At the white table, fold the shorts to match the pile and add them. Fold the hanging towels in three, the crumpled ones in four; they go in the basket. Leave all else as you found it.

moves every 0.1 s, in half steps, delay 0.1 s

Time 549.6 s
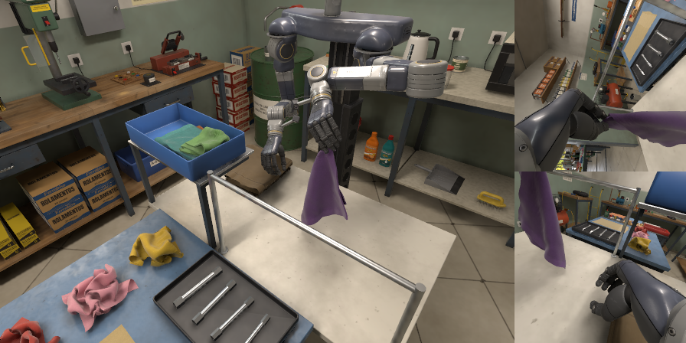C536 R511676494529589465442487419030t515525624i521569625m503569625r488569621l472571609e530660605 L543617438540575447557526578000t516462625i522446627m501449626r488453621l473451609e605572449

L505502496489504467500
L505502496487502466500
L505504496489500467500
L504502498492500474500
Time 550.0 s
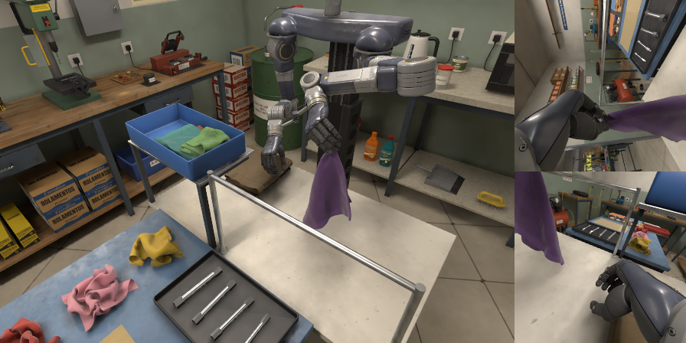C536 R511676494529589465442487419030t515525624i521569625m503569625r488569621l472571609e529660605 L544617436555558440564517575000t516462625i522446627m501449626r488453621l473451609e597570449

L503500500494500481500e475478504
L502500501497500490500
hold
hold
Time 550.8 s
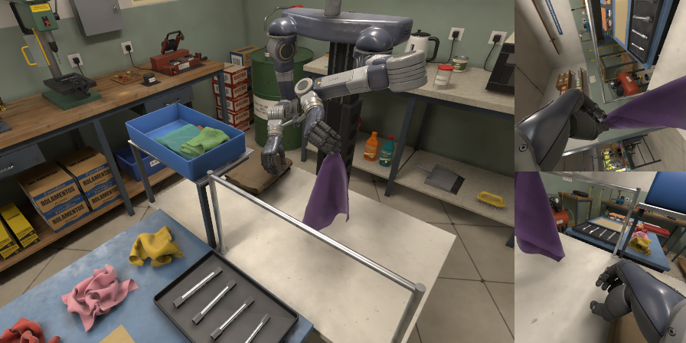C536 R511676494529589465442487419030t515525624i521569625m503569625r488569621l472571609e529660605 L545618435563546438566511575000t516462625i522446627m501450626r488453621l473451609e592567449

hold
hold
hold
hold
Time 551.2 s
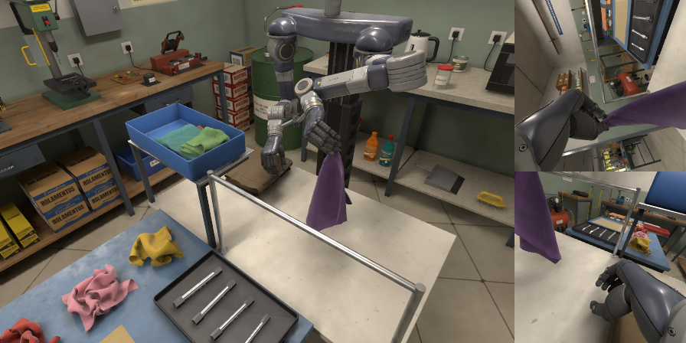C536 R511676494529589465442487419030t515525624i521569625m503569625r488569621l472571609e529660605 L545618435563546438566511575000t516462625i522446627m501450626r488453621l473451609e592567449

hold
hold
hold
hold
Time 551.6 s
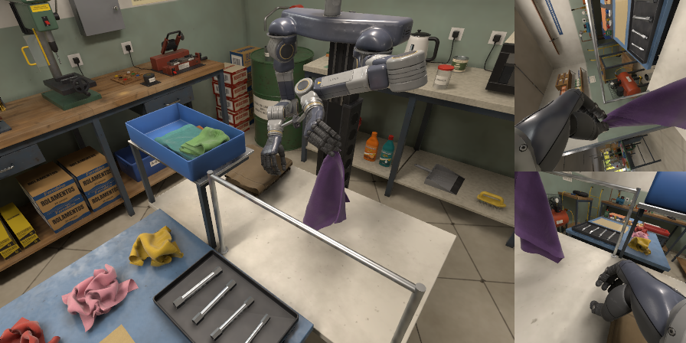C536 R511676494529589465442487419030t515525624i521569625m503569625r488569621l472571609e529660605 L545618435563546438566511575000t516462625i522446627m501450626r488453621l473451609e592567449

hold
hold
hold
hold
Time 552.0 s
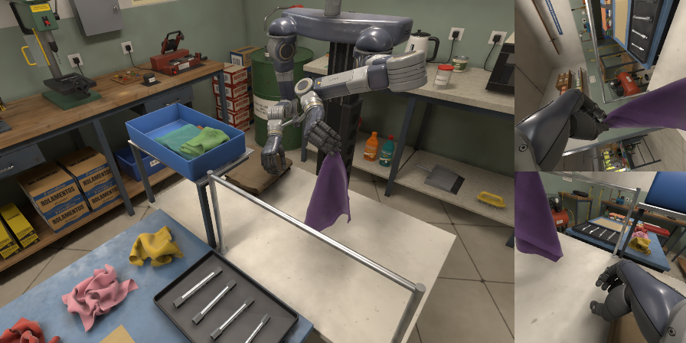C536 R511676494529589465442487419030t515525624i521569625m503569625r488569621l472571609e529660605 L545618435563546438566511575000t516462625i522446627m501450626r488453621l473451609e592567449

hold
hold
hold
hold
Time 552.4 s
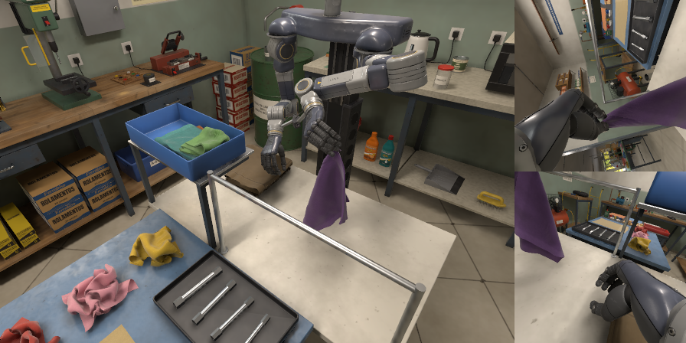C536 R511676494529589465442487419030t515525624i521569625m503569625r488569621l472571609e529660605 L545618435563546438566511575000t516462625i522446627m501450626r488453621l473451609e592567449

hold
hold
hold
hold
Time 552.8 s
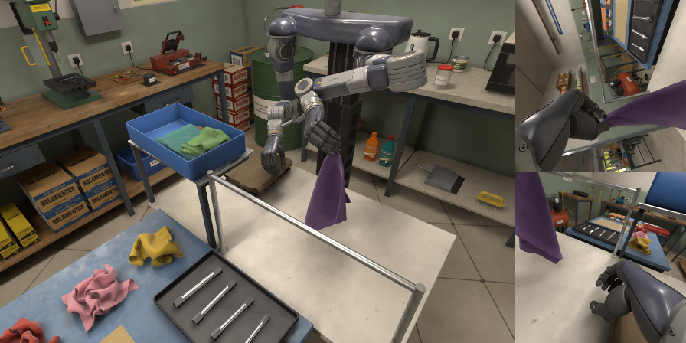C536 R511676494529589465442487419030t515525624i521569625m503569625r488569621l472571609e529660605 L545618435563546438566511575000t516462625i522446627m501450626r488453621l473451609e592567449

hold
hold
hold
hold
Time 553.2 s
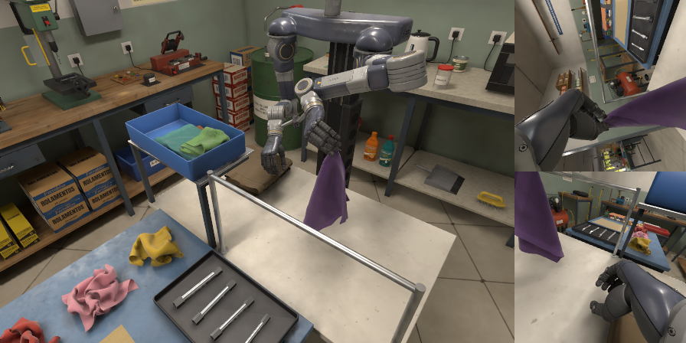C536 R511676494529589465442487419030t515525624i521569625m503569625r488569621l472571609e529660605 L545618435563546438566511575000t516462625i522446627m501450626r488453621l473451609e592567449

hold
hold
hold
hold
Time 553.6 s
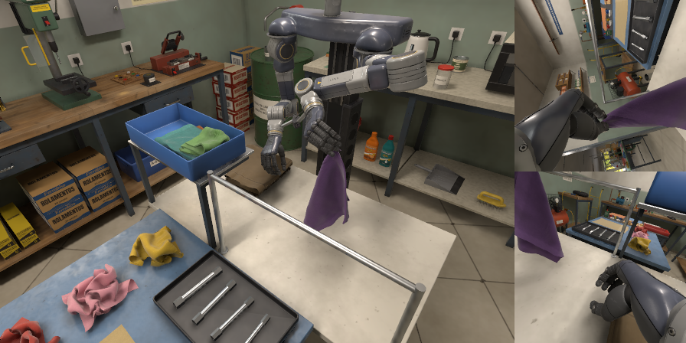C536 R511676494529589465442487419030t515525624i521569625m503569625r488569621l472571609e529660605 L545618435563546438566511575000t516462625i522446627m501450626r488453621l473451609e592567449

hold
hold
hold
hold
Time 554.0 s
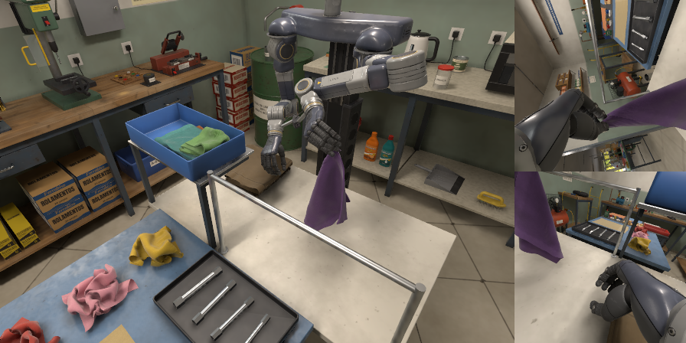C536 R511676494529589465442487419030t515525624i521569625m503569625r488569621l472571609e529660605 L545618435563546438566511575000t516462625i522446627m501450626r488453621l473451609e592567449

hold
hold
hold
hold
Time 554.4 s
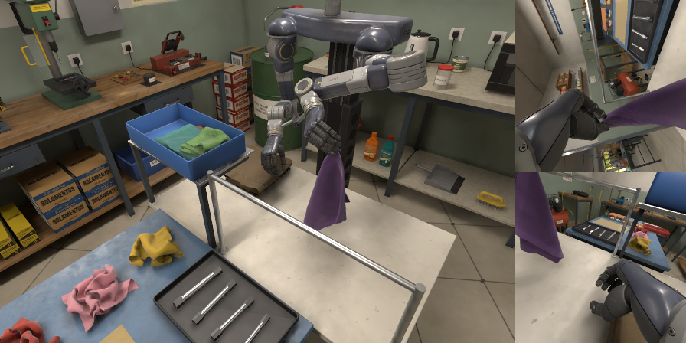C536 R511676494529589465442487419030t515525624i521569625m503569625r488569621l472571609e529660605 L545618435563546438566511575000t516462625i522446627m501450626r488453621l473451609e592567449

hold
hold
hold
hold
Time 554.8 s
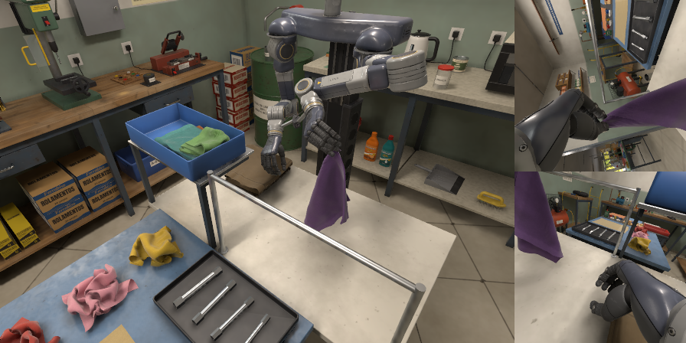C536 R511676494529589465442487419030t515525624i521569625m503569625r488569621l472571609e529660605 L545618435563546438566511575000t516462625i522446627m501450626r488453621l473451609e592567449

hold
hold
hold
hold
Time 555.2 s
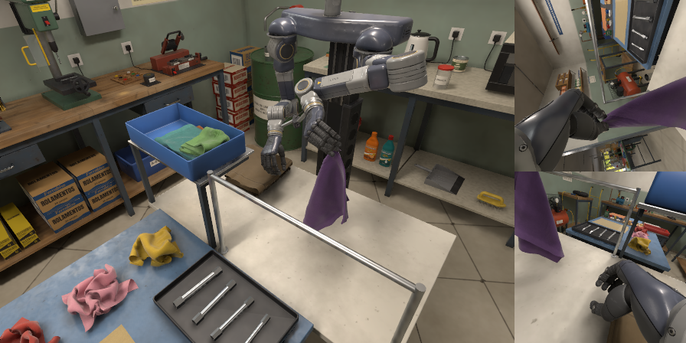C536 R511676494529589465442487419030t515525624i521569625m503569625r488569621l472571609e529660605 L545618435563546438566511575000t516462625i522446627m501450626r488453621l473451609e592567449

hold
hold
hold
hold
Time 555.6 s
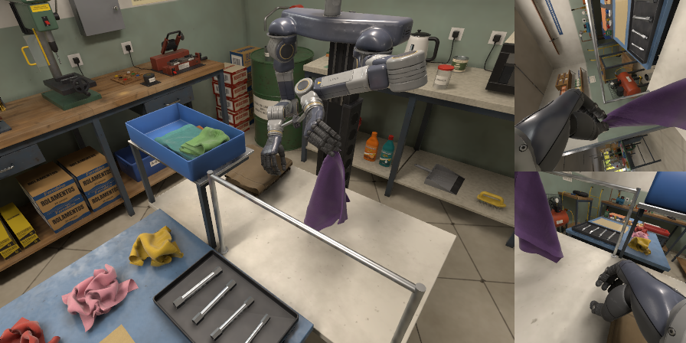C536 R511676494529589465442487419030t515525624i521569625m503569625r488569621l472571609e529660605 L545618435563546438566511575000t516462625i522446627m501450626r488453621l473451609e592567449

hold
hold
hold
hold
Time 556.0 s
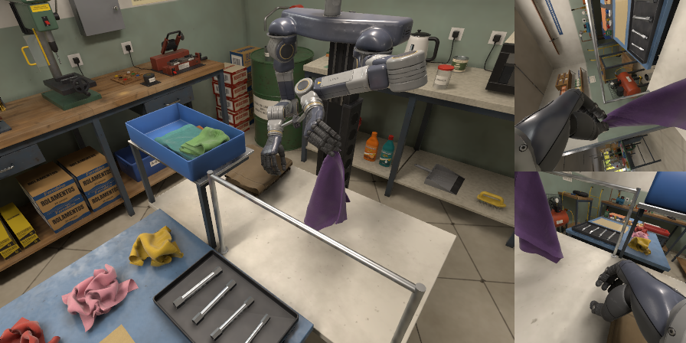C536 R511676494529589465442487419030t515525624i521569625m503569625r488569621l472571609e529660605 L545618435563546438566511575000t516462625i522446627m501450626r488453621l473451609e592567449

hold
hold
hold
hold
